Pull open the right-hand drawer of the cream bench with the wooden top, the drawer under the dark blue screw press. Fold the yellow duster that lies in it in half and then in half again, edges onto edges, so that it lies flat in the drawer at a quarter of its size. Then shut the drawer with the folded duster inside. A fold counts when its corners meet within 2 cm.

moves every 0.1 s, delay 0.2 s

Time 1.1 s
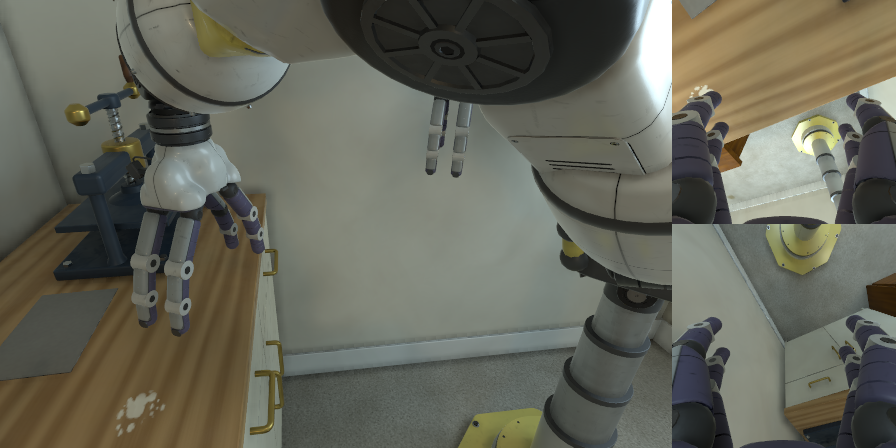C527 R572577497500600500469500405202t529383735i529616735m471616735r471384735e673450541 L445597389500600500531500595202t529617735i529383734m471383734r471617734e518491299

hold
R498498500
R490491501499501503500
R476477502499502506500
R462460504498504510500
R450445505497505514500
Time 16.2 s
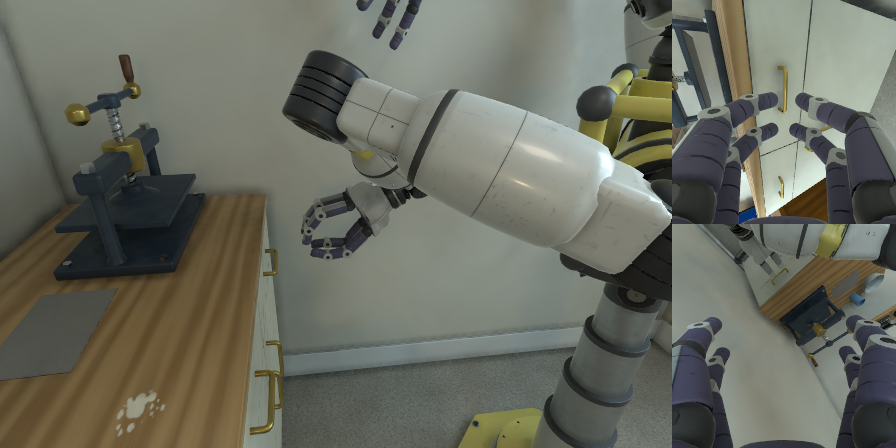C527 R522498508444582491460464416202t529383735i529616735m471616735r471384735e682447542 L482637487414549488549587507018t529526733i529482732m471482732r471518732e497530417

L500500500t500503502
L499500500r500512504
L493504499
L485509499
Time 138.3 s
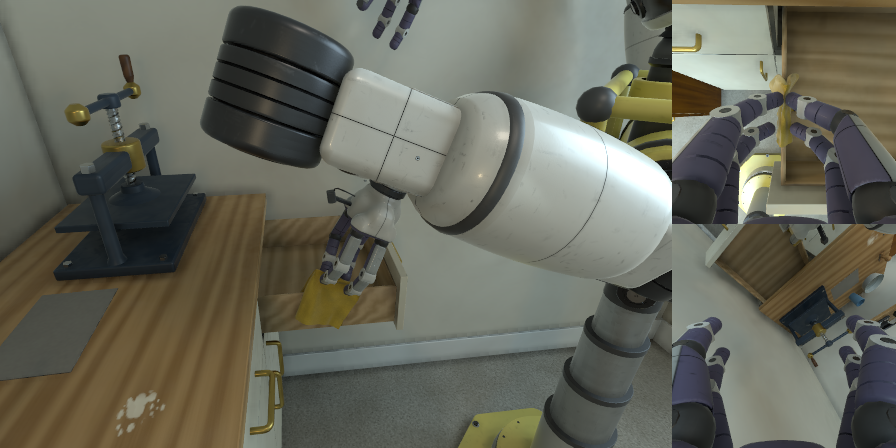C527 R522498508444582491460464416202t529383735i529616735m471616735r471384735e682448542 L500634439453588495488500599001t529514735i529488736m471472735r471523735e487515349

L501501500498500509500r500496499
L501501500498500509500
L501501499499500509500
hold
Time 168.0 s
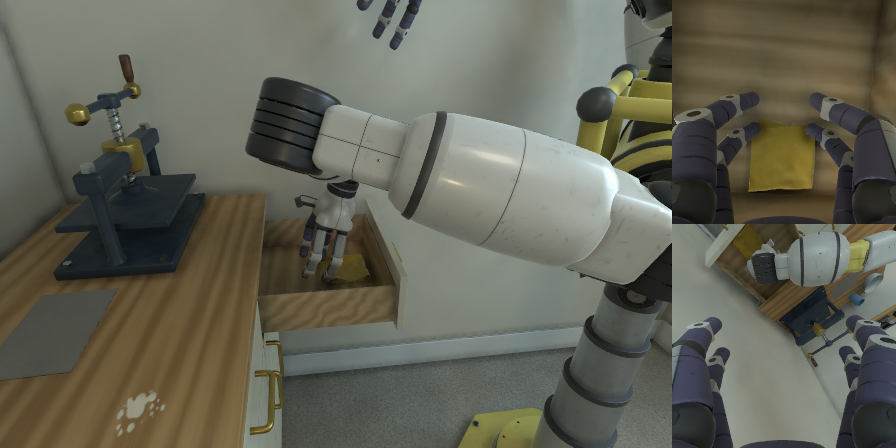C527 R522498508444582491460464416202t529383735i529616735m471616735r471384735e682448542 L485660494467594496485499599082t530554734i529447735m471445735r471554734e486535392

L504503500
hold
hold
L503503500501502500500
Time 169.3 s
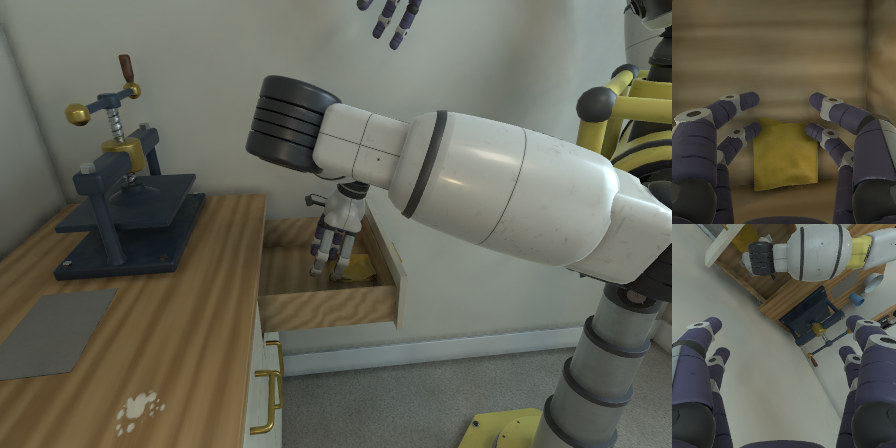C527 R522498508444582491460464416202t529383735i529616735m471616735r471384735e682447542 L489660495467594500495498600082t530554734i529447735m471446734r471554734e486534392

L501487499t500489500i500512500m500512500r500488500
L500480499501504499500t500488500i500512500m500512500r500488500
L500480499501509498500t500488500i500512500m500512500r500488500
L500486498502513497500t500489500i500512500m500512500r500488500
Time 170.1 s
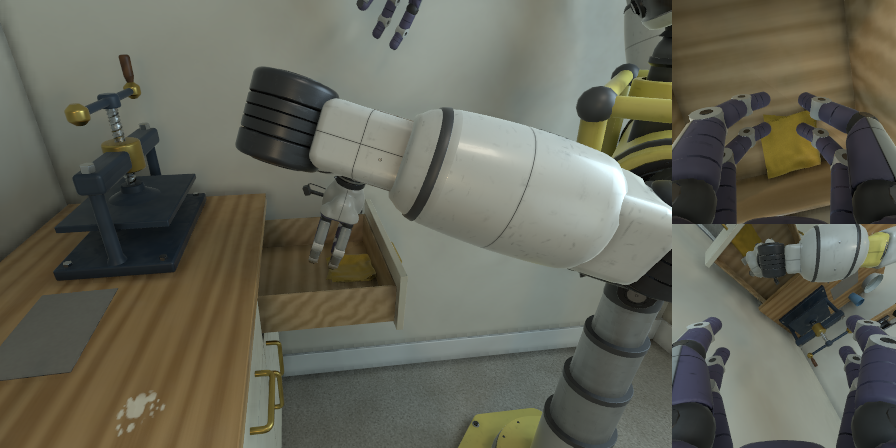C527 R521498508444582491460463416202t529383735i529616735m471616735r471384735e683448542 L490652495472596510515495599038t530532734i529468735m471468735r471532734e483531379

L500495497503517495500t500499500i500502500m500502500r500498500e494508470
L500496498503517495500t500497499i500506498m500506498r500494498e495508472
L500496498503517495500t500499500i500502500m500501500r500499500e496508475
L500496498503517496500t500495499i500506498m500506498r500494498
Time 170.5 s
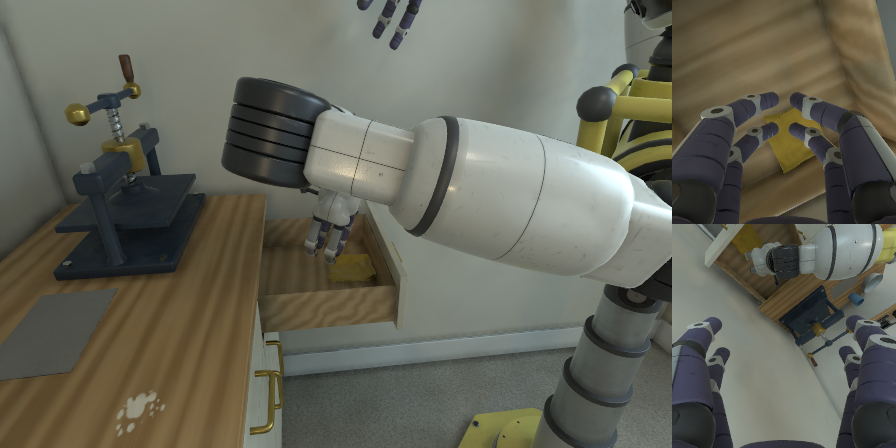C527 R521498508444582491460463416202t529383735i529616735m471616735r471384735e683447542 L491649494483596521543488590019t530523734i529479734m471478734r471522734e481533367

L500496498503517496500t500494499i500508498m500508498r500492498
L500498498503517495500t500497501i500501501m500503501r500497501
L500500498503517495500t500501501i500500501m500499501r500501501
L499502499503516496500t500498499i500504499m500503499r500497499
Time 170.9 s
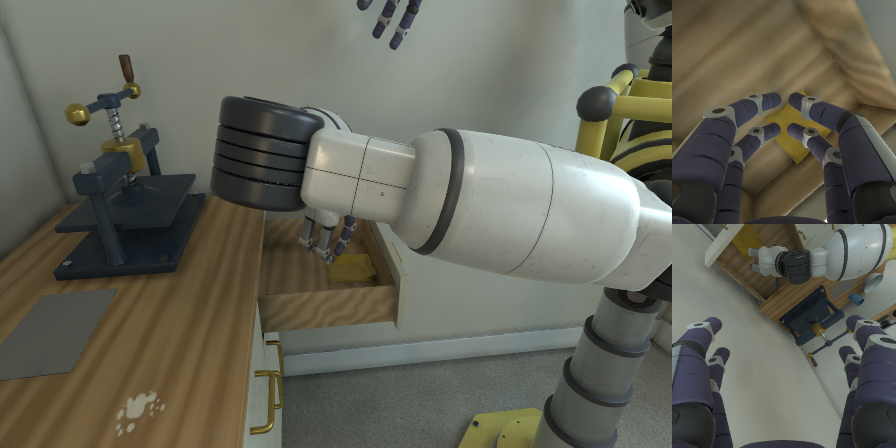C527 R522498508444582491460463416202t529383735i529616735m471616735r471384735e682447542 L492648494494596527563482575005t530516733i529486733m471485733r471515733e480537358

L500502499503516496500t500500501i500499501m500499501r500501501
L500502498503516496500t500499501i500498501m500499501
L500502499503517496500t500501501e498514490
L500503499503517496500
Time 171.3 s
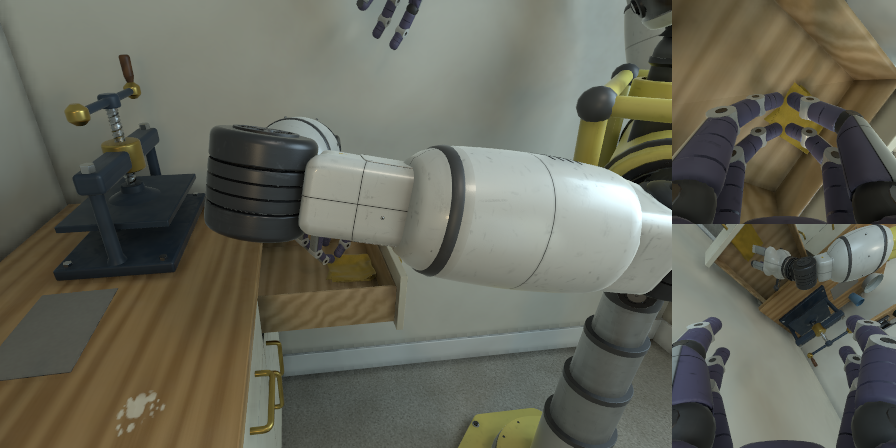C527 R522498508444582491460463416202t529383735i529616735m471616735r471384735e682447542 L492648493507595531579476557006t530517735i529485734m471484734r471516734e479543352

L500503499503517496500
L500503499503517495500
L500503499503516496500
L499503500502515496500e499509504
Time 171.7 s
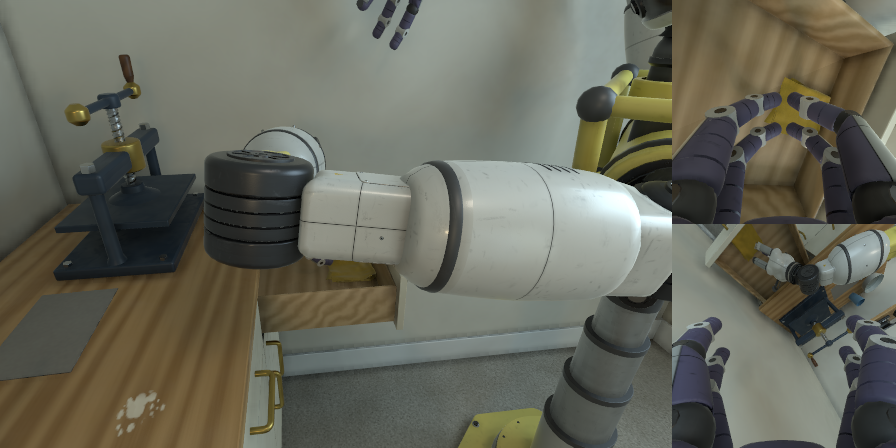C527 R522498508444582491460464416202t529383735i529616735m471616735r471384735e682447542 L493649493519593531588470537008t530517735i529484735m471484734r471517735e478550350

L500502500502514497500
L500501500501511498500
L500502499501507499500
hold
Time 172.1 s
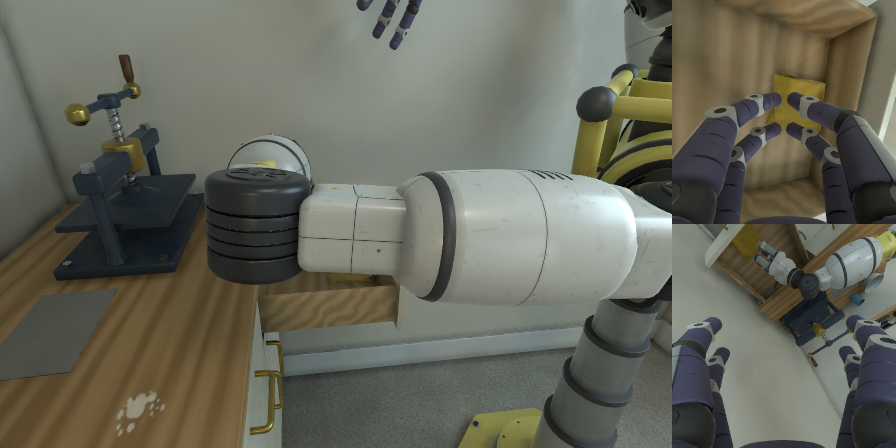C527 R522498508444582491460464416202t529383735i529616735m471616735r471384735e682447542 L493650493530591529592464516008t530517735i529483735m471484734r471517735e478554352

L500500500
hold
hold
L499509500498500501500
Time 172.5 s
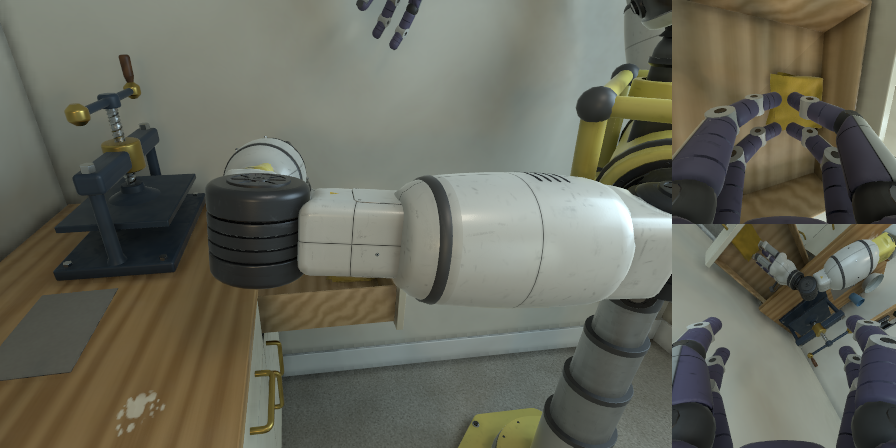C527 R522498508444582491460464416202t529383735i529616735m471616735r471384735e682447542 L493650492532590529592463512008t530517735i529483735m471484734r471517735e478555353

L499517499497501503500
L500521499497501503500
L500519499498501502500
L500516499
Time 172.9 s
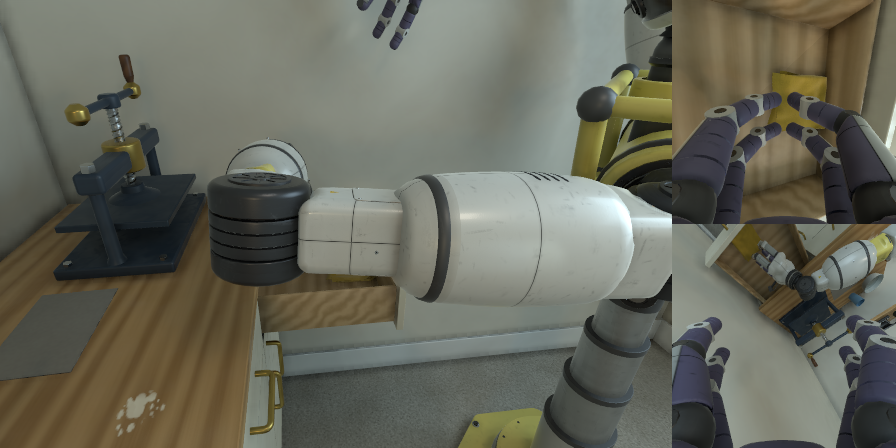C527 R521498508444582491460464416202t529383735i529616735m471616735r471384735e682447542 L493655492530592526593466512008t530517735i529483735m471484734r471517735e478556355

L500513499500500501500
L500507500
L500502500
hold
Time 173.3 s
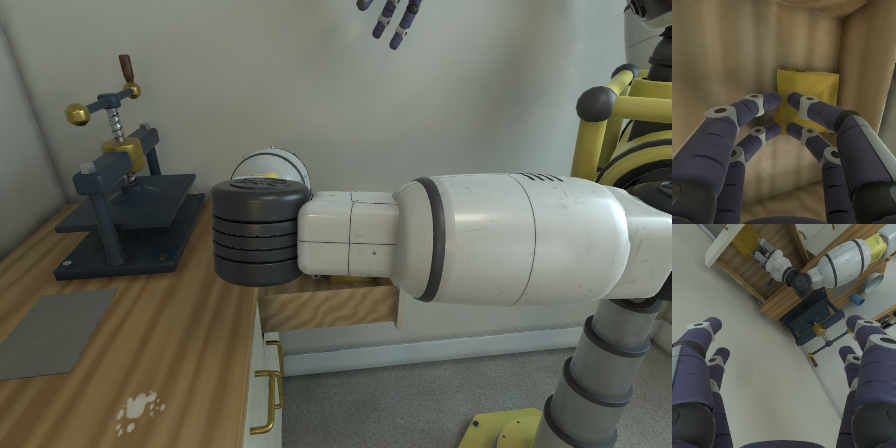C527 R522498508444582491460464416202t529383735i529616735m471616735r471384735e682447542 L493661492529593524594467512008t530517735i529483735m471485734r471517735e478558356

Lm500497502
hold
L503501500m500496502
L505502500
L506502499500500499500m500495502
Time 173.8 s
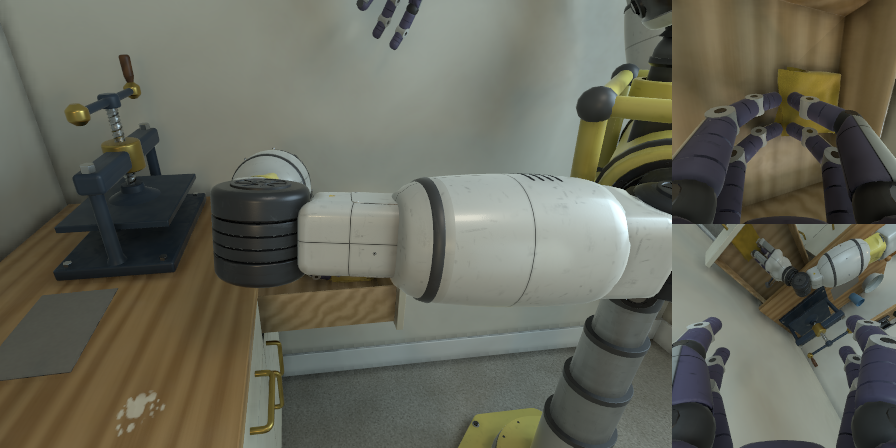C527 R522498508444582491460464416202t529383735i529616735m471616735r471384735e682447542 L493661492529593524594468512008t530517735i529483735m471485734r471517735e478558356

L506502499
Lm500495502
Lm500494502
hold
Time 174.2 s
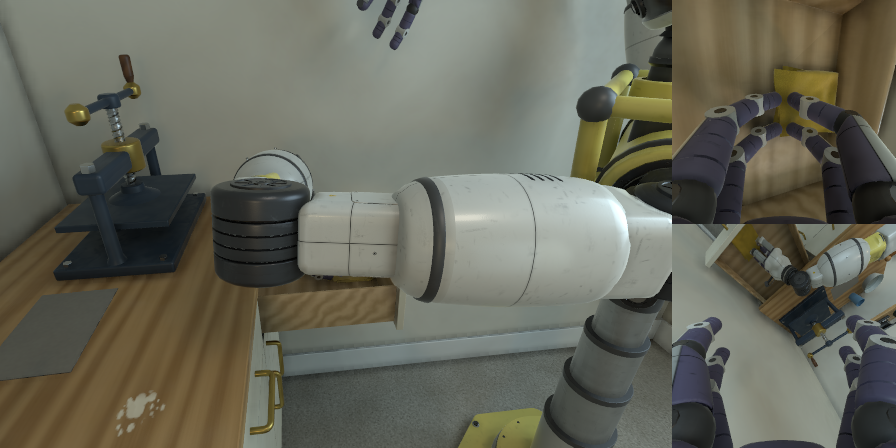C527 R522498508444582491460464416202t529383735i529616735m471616735r471384735e682447542 L495661491529593524594467512008t530517735i529483735m471485734r471517735e478558356

hold
L503502499501500499500m500494503
L506502499
L507502499m500494503
L507503499501500499500
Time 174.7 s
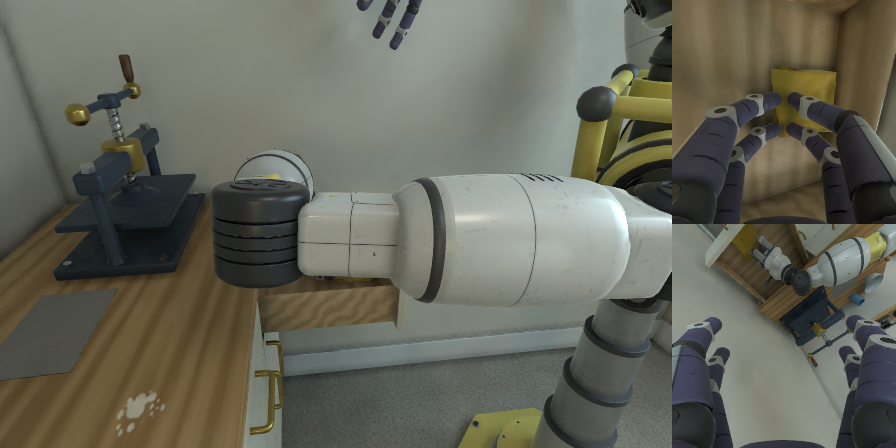C527 R522498508444582491460464416202t529383735i529616735m471616735r471384735e682447542 L496661491530592524593466512008t530517735i529483735m471484734r471517735e478558356

hold
hold
hold
L501503500
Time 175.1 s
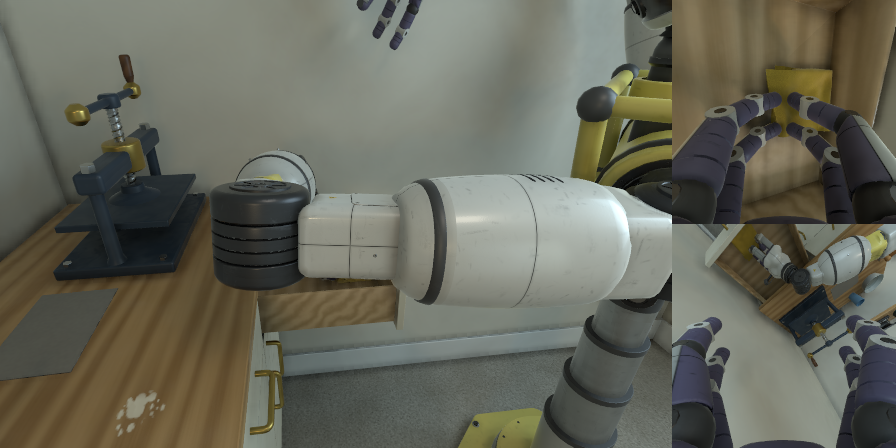C527 R522498508444582491460464416202t529383735i529616735m471616735r471384735e682447542 L498661491531592524593466511008t530517735i529483735m471483735r471517735e478558355

L501502500m500494502
Re501500500 L501495500e500495499
L501487500500500500500
L497481502497500502500
L493481502494501505500m500503499
L492485503493502505500m500505499
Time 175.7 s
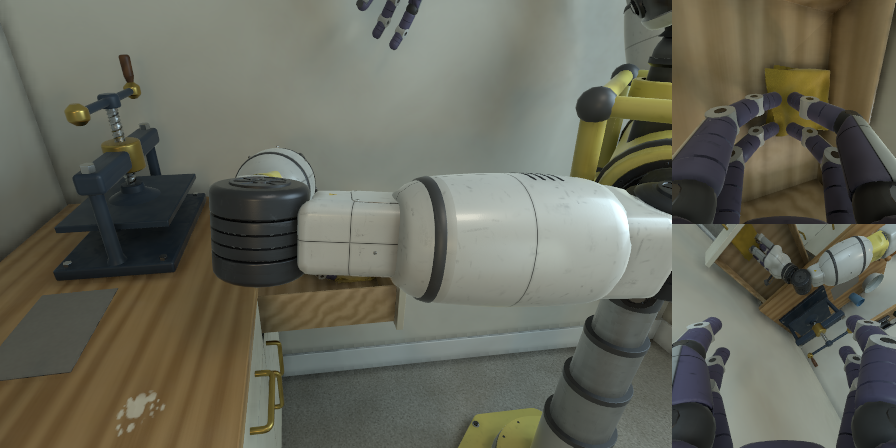C527 R521498508444582491460464416202t529383735i529616735m471616735r471384735e682447542 L498657491530592524593466512008t530517735i529483735m471478736r471517735e478555356

L494491502494502504500m500505498
L496497501m500503499
hold
L500500500500500501500
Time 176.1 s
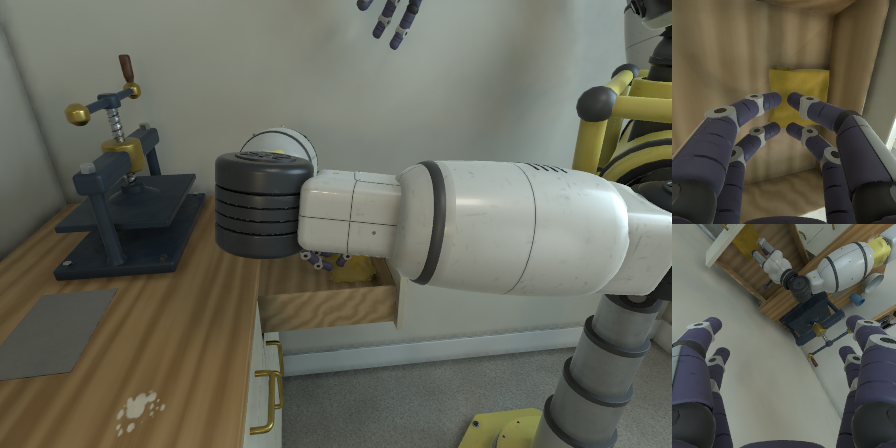C527 R522498508444582491460464416202t529383735i529616735m471616735r471384735e682447542 L495652491525595516595473512008t530517735i529483735m471482735r471517735e478550362

hold
hold
L499505499501500498500t500495500i500505500m500505500r500495500
L498510499502500496500
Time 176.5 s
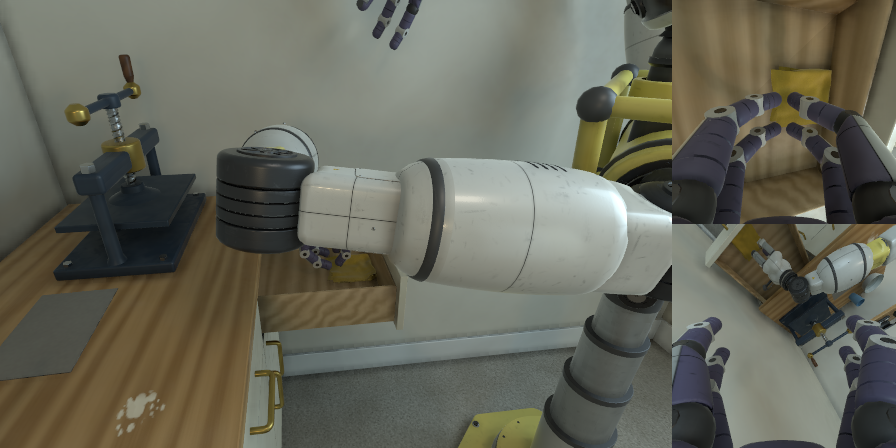C527 R522498508444582491460464416202t529383735i529616735m471616735r471384735e682447542 L495652492524596516596474512008t530517735i529483735m471483735r471517735e478550363

L496514499502499494500t500495500i500505500m500505500r500494500
L496514499503499494500t500499500i500501500m500501500r500498500
L497513499502500495500t500496499i500505498m500505498r500495498
L498512499502500497500t500493497i500510496m500510496r500491496e499508497
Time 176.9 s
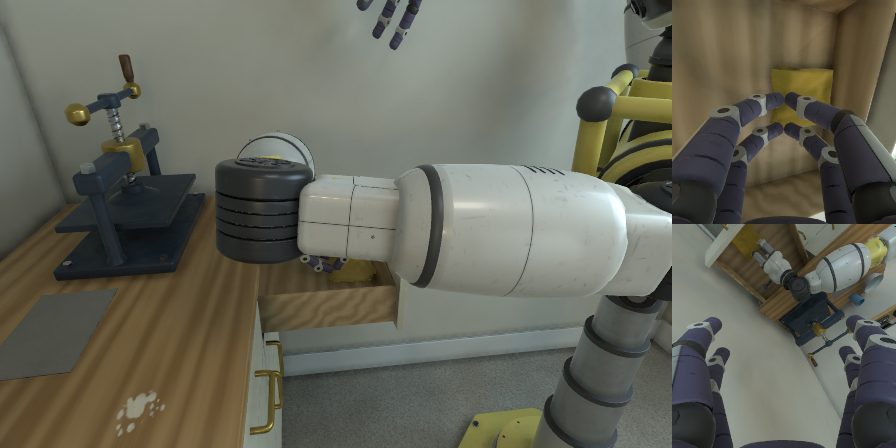C527 R521498508444582491460464416202t529383735i529616735m471616735r471384735e682447542 L494656491530594518594468512000t530512735i529488735m471488735r471512735e478555360

Re499500500 L499511500t500493497i500510496m500510496r500490496
L500509500t500498499i500504499m500504499r500496499e500502500
hold
L500500501t500497499i500505498m500504499r500494498
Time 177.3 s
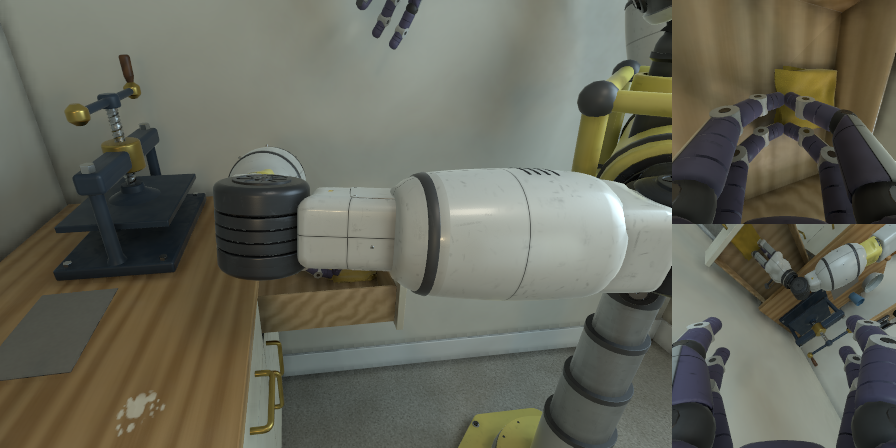C527 R522499508444582491460464416202t529383735i529616735m471616735r471384735e682447542 L494662491534592520592463511000t530511734i529489734m471490734r471511735e477559360

Lt500493497i500510496m500509496r500489495
L500501500
hold
L501501500500500499500m500508497
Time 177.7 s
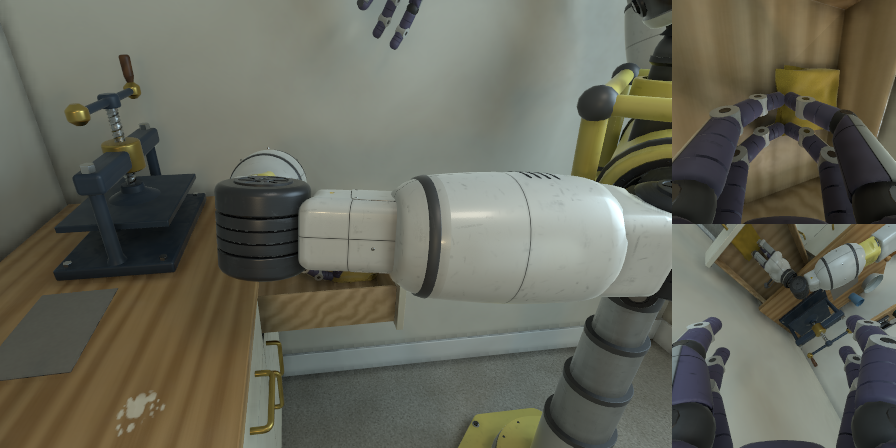C527 R522498508444582491460464416202t529383735i529616735m471616735r471384735e682447542 L494662491534592520593464511000t530511734i529490734m471490734r471511735e478558360

L502501500500500498500r500490496
L504501499501500496500
L506501498501499494500
L508501498
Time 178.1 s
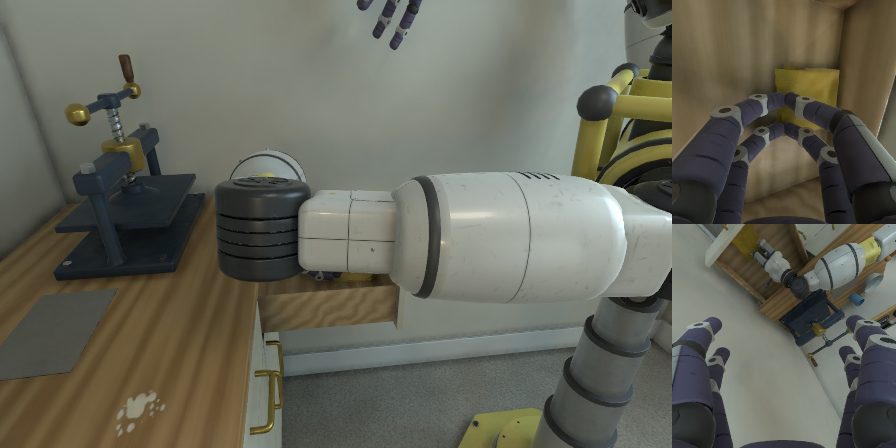C527 R522498508444582491460464416202t529383735i529616735m471616735r471384735e682447542 L494662491536591520592461511000t530511734i529490734m471490734r471511735e477559360

L508501499500500498500
L507501499
hold
hold
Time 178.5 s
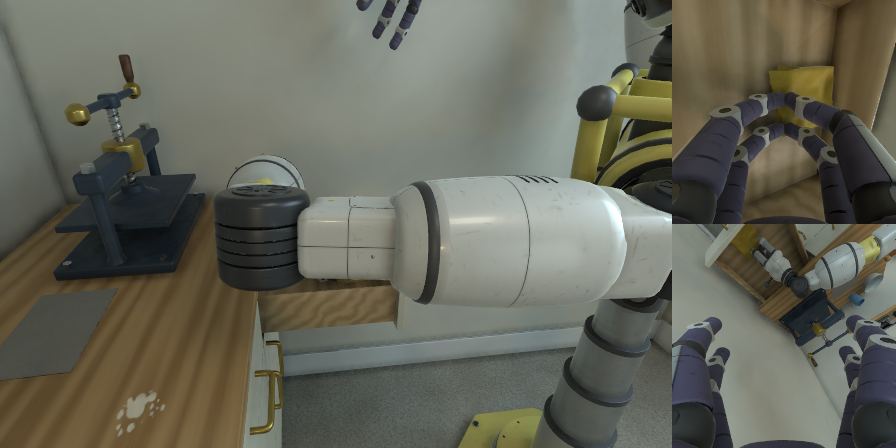C527 R522498508444582491460464416202t529383735i529616735m471616735r471384735e682447542 L498662490540590520590458511000t530511734i529490734m471490734r471511735e477561359

hold
L500494500t500494498i500509496
L500487500t500499498i500503497m500502498r500496497
L500482501499500503500t500507500i500493499m500493500r500506499
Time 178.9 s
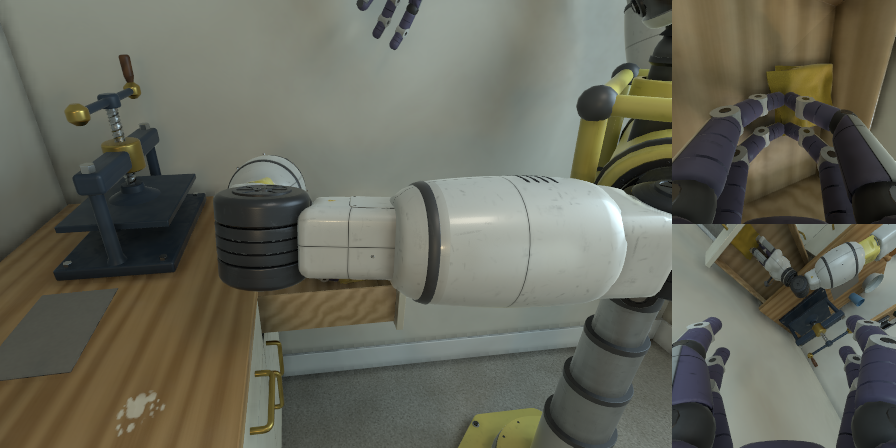C527 R521498508444582491460464416202t529383735i529616735m471616735r471384735e682447542 L498660490540589521590457511000t530511734i529490734m471490734r471511735e477561359

L501482502497500506500t500513501i500487501m500486501r500513500
L501486503494499509500t500512501i500487501m500487501r500513501
L500491504492499512500i500491501m500491501e503472521
Re500501499 L501493504492499514500e505469527
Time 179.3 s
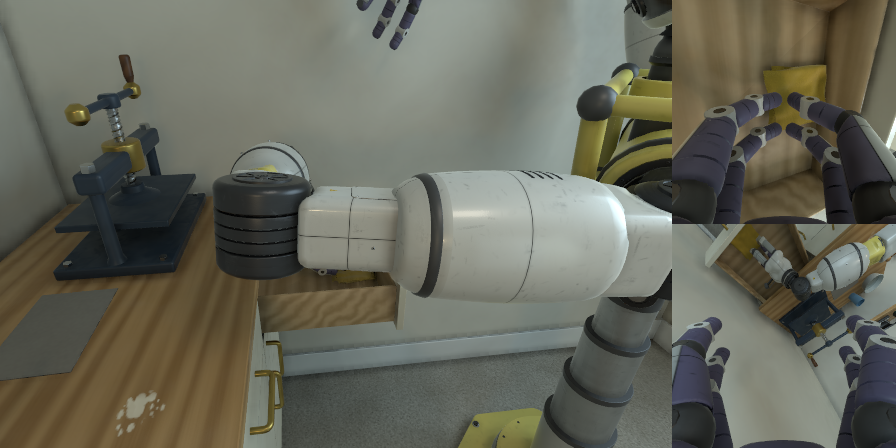C527 R522498508444582491460464416202t529383735i529616735m471616735r471384735e682447542 L498654491533593517592465514018t530522735i529479734m471479734r471521734e478554361

L501492504492499514500
L500494502492499513500
L499494503493500511500
L500496502495500508500
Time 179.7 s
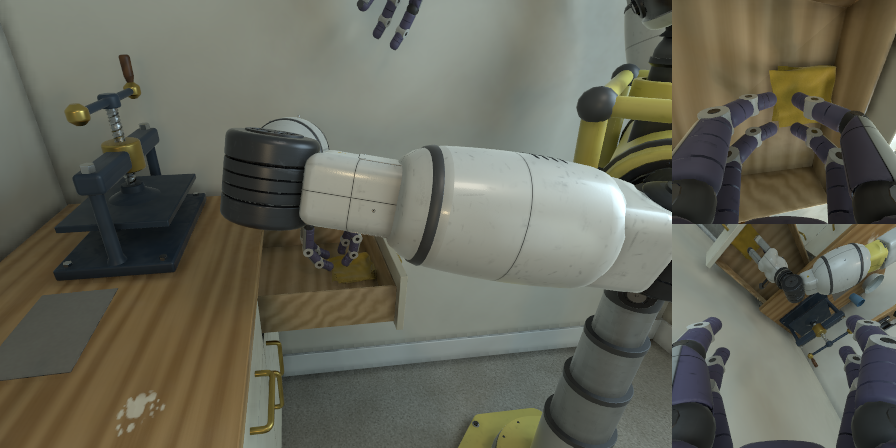C527 R521498508444582491460464416202t529383735i529616735m471616735r471384735e682447542 L497652492514599507597485519023t530524735i529475734m471476735r471525735e480543371

L501498501497500505500
L500499500498500503500
hold
L500500501
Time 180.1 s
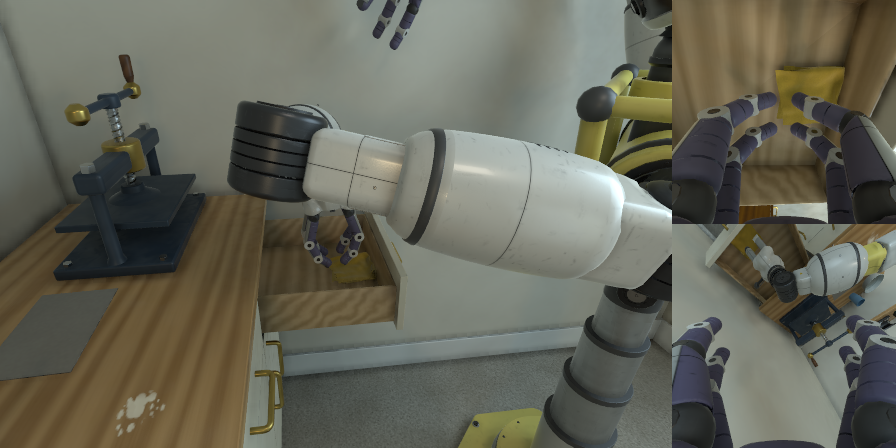C527 R521498508444582491460464416202t529383735i529616735m471616735r471384735e682447542 L496651492506600501598494520023t530524735i529475734m471476735r471525735e481538377

hold
L500501500
L502505500500497499500
L504511500500494499500
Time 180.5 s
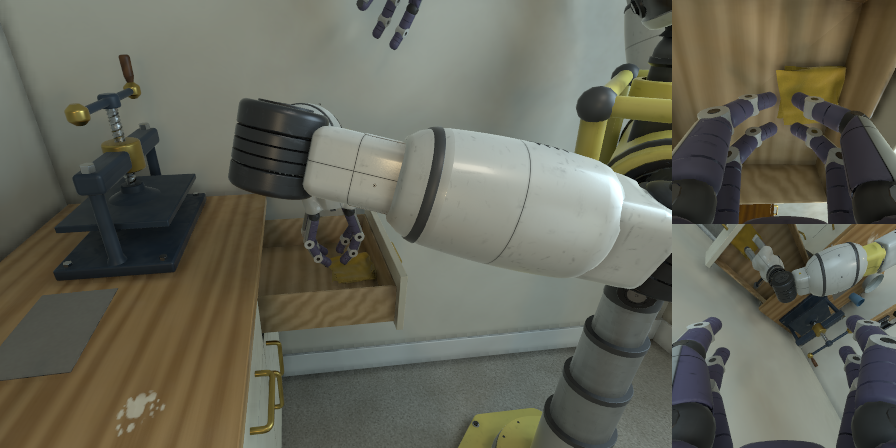C527 R522498508444582491460464416202t529383735i529616735m471616735r471384735e682447542 L496651492506600501598494519023t530524735i529475734m471476735r471525735e481538377

L505516500500492499500
L505518499501492499500
L503516500501494500500
L502514500e500502502
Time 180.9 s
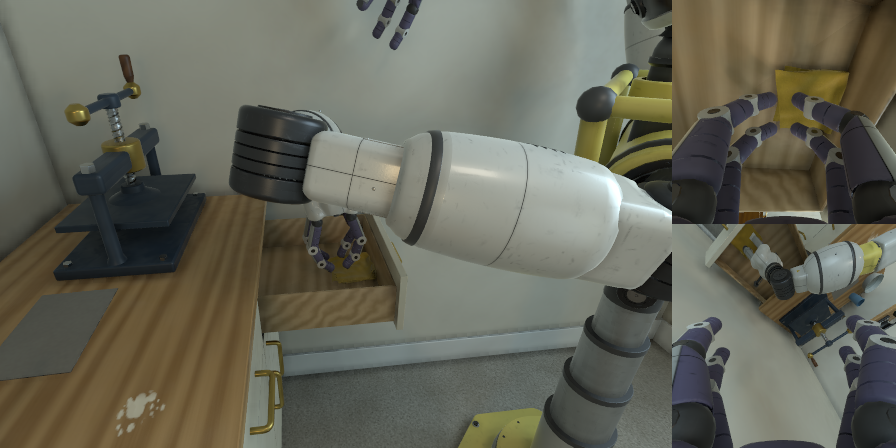C527 R522498508444582491460464416202t529383735i529616735m471616735r471384735e682447542 L498657492507600502595493529023t530524735i529475734m471476735r471525735e481541378

L501512500500499500500
L500510500
L499506499
hold
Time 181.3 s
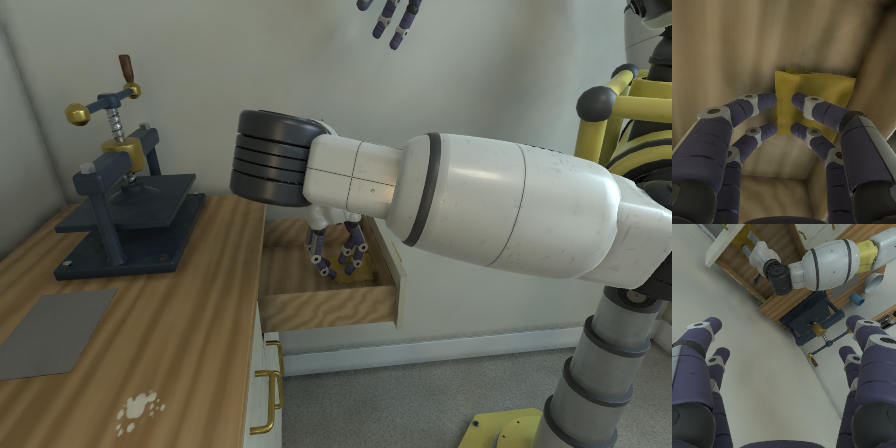C527 R522498508444582491460464416202t529383735i529616735m471616735r471384735e682447542 L499662492507600502594493532023t530524735i529475734m471476735r471525735e481543379

L500500500
hold
Lt500495500i500505500m500505500r500494500
L501500500
L503500501500500501500t500495500m500505500
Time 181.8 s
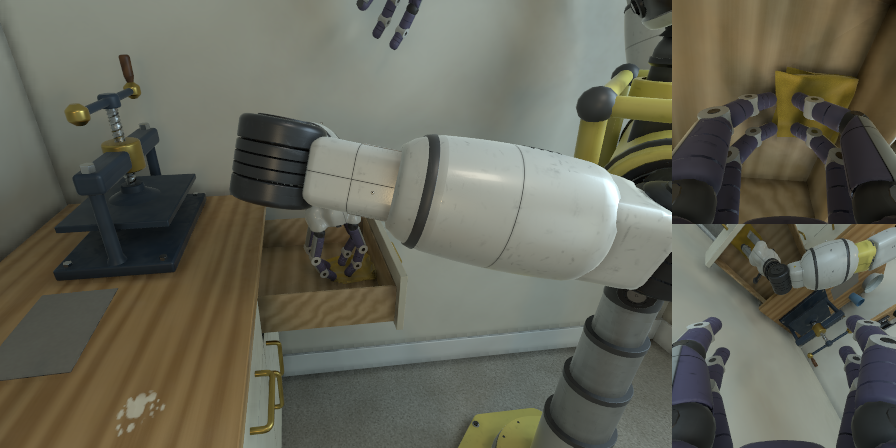C527 R522498508444582491460464416202t529383735i529616735m471616735r471384735e682447542 L499662492507600502594493532019t530522735i529477735m471478735r471523735e481543378

L504500501t500495500i500505500m500505500r500494500
L504500501499500502500t500495500i500505500m500505500r500494500
L503500501t500495500i500505500m500505500r500494500
L504500501500500501500t500495500i500505500m500505500r500494500
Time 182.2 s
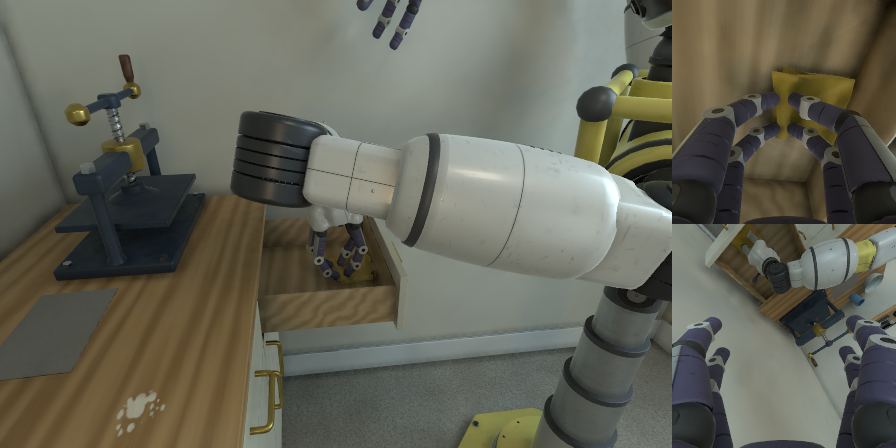C527 R522498508444582491460464416202t529383735i529616735m471616735r471384735e682447542 L500662493505600501594495532007t530515735i529483735m471483735r471516735e481542380

L504501501500500501500t500495500i500505500m500505500r500494500
L504501501t500495500i500505500m500506500r500493499
Lt500495500i500506500m500507499r500493499
L501501501500500501500t500494500i500507500m500502499r500493499
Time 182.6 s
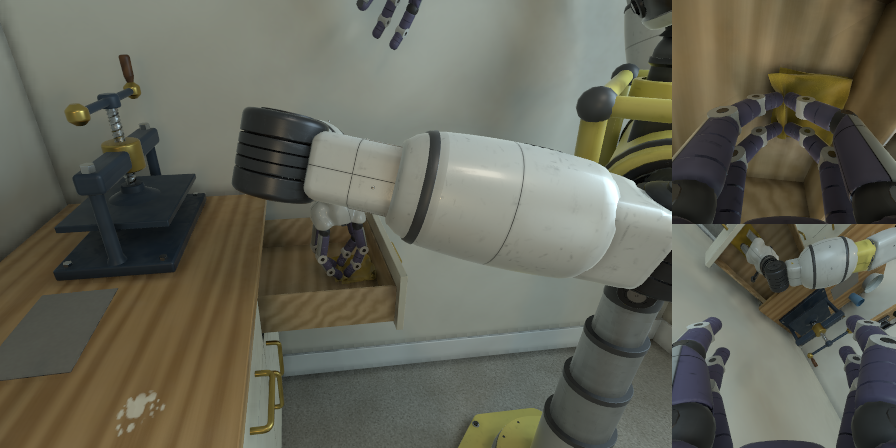C527 R522498508444582491460464416202t529383735i529616735m471616735r471384735e682447542 L501662493504600501595496532000t530511735i529486735m471485736r471512736e481542381

Lt500496498i500505498m500505498r500495498
Lt500492497i500510496m500511496r500490496
L500502500t500489495i500515493m500516494r500487494
Li500515494
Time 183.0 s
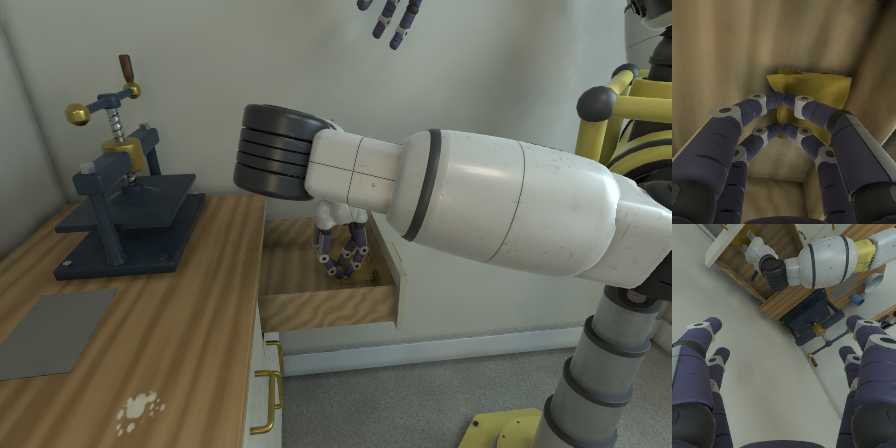C527 R522498508444582491460464416202t529383735i529616735m471616735r471384735e682447542 L502662493503600501595497532000t530510736i529486736m471487736r471510736e482541382

hold
L500500500
L500494500
L499486500
L498478501
L498475501
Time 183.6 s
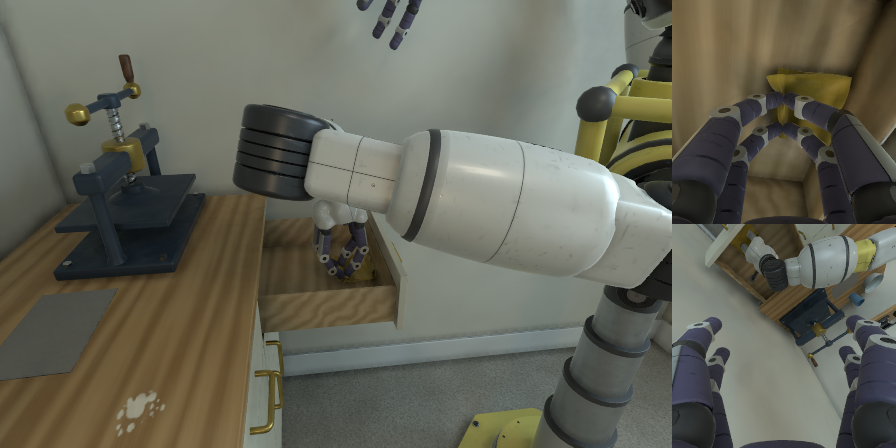C527 R521498508444582491460464416202t529383735i529616735m471616735r471384735e682447542 L502661493503600501595497532000t530510736i529486736m471487736r471510736e482540381

L499478500
L499483500
L499490500
hold
